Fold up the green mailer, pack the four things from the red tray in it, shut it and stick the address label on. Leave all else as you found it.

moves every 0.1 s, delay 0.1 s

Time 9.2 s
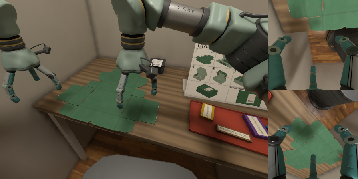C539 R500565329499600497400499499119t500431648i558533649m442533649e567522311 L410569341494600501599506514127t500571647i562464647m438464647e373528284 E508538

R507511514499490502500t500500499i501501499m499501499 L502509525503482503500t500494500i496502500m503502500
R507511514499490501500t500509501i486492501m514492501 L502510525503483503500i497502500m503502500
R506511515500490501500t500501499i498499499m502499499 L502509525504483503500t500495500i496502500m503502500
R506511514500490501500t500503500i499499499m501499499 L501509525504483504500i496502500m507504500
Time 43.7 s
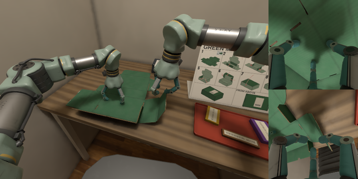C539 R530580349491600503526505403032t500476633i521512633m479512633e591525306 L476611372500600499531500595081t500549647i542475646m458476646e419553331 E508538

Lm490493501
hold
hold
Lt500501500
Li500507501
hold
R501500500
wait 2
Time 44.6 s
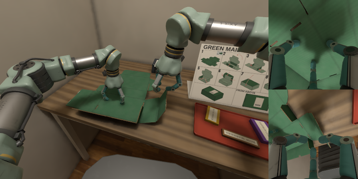C539 R530578349490599503526505403032t500476633i521512633m479512633e592523305 L476611372500600499531501595081t500549647i542476647m458476646e419553331 E508538

L499503500501498500500m490492501
R499500501500501500500t500497500i503502500m497502500 L497489501501495499500t500496500i496506500m499498501
R491500505500503499500t500491502i510506504m490506504 L493472496t500495500i495504499m503501500
R482500508500506499500t500496501i503502500m497502500 L487455488501499497500t500495499i494500495m508506496
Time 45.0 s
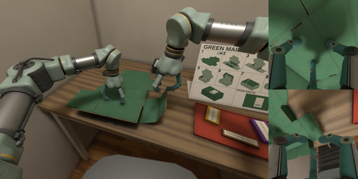C539 R530578349490599502525505403033t500475633i521512633m479512633e592523304 L476611372499600499529501596082t500548647i541480647m456473647e419552331 E508538

R474503510499509498500t500494502i508504504m492504504 L477452473500503494500t500495496i495500494m509507494
R472508511499510498500t500495503i506503504m494503504 L469461462499506492500t500495495i496501494
R471512513499511498500t500490509i509505509m491505509 L464473455498507489500t500495494i496501494m505503494
R472514514499511498500t500495505i503502503m497502503 L463481452497509488500t500495494i496502494m504502494
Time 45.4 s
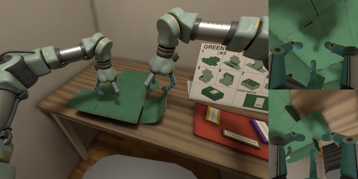C539 R524579352492600502517504402052t500467635i530517637m470517637e584523307 L469597365505600499530499595064t500541643i534481641m465480642e409545325 E508538

R473515514499511499500t500492508i506503507m494503507 L463485451497510486500t500495494i497502495m504502494
R473516513499511499500t500499501i501500501m499501501 L464488450497512485500i497502496m504502495
R474516513499511498500t500494504i506503504m494503504 L465490450498512484500
R474517513499511498500t500501500i500500501m500500501 L466492452498512483500t500499498
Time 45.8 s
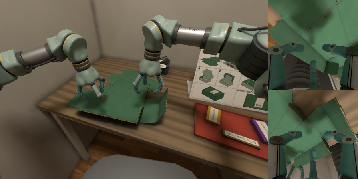C539 R514584357494600501504502400068t500458644i537521644m463521644e573527312 L457592349520598495540496592052t500534636i529484634m471483635e389548312 E508538

R475518512499511498500t500495502i505503503m495503502 L467494455499512482500t500498499
R476519512499512498500t500495501 L467496459499512482500t500498501i495503497m505503497
R477520511500512498500 L468500464500512482500t500501502i500500499m500500499
R479522511500511498500 L469504472501511482500t500499499i499500500m501500500
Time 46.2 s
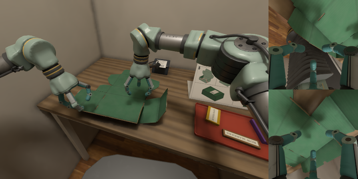C539 R506591362497600500491500400077t500454646i541523647m460523646e562531315 L447590334538592490551488585048t500533635i527485633m473484633e373553295 E508538

R481525509500511498500 L477513490502511482500t500499497i503498501m498499501
R484527508500511498500 L487521509502510482500i502499501
R488530506500508499500 L498531522502509484500t500500499
R493531504500505500500 L503535525502507488500
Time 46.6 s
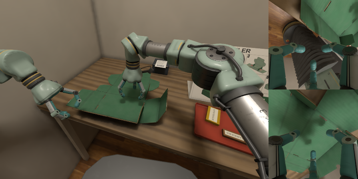C539 R499599366499600500478500402080t500452646i542524647m458524646e551537317 L439593329555582485558475578048t500532633i527484633m473484633e366557282 E508538

R496529502 L504527517501504493500
R499525499 L503514508
R500523498
R501521497
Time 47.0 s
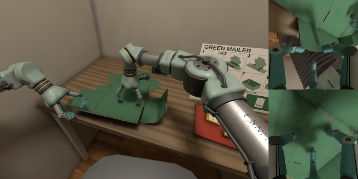C539 R497609367499600500474499404080t500452646i542524647m458524646e548544318 L439602335563575482559468574048t500532633i528484633m473484633e367561284 E508538

R501516498
Ri501501501
hold
Ri501502502m500502502
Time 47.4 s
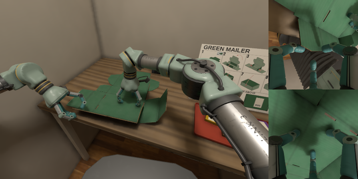C539 R497611368500600500473500404080t500451646i542523645m458523646e547546319 L439602336563576483559467574048t500532633i528484633m473484633e367561286 E508538

Ri501502502
Rt500499501i501503502
hold
Ri501503503m499502502
L501499501
Rt500498501
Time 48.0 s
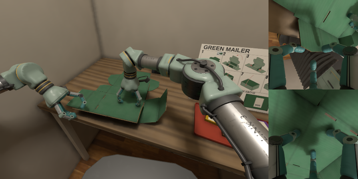C539 R497611368499600500473500404080t500452646i542524645m458524646e548546319 L439603336563576483559467574048t500532633i528484633m473484633e367561286 E508538

Ri502503503
hold
Rt500497500
Ri502504502m498502501
hold
Ri503504502 L500496505
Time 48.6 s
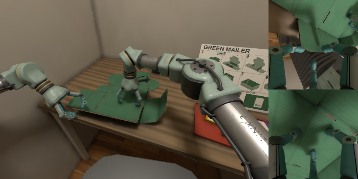C539 R497611368499600499473499404080t500452647i542523646m458524647e547546319 L439603336563576483559467574048t500532633i528484633m473484633e367561286 E508538

L500490513
Ri503505502 L501484522
Rm498503501 L504482526
L508483527
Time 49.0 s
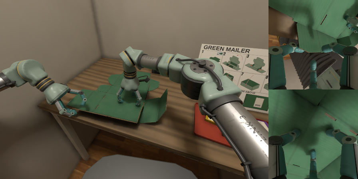C539 R497611368499600499473499404080t500451647i542523646m458524647e547546319 L439600340563576483559467574048t500532633i528484633m473484633e369561289 E508538

L513485527
Rm497503501 L518487525
Ri504506502 L524489522
L530491515
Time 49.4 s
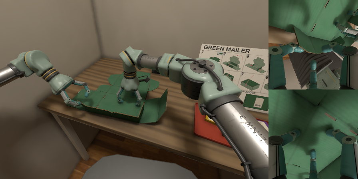C539 R497611368500600499473499404080t500451647i542524646m458524646e547546319 L443595349563576483559467574049t500532633i529483634m473484633e374560297 E508538

L535493509i499502499
L539496501
L542499493i498502499
L542505485
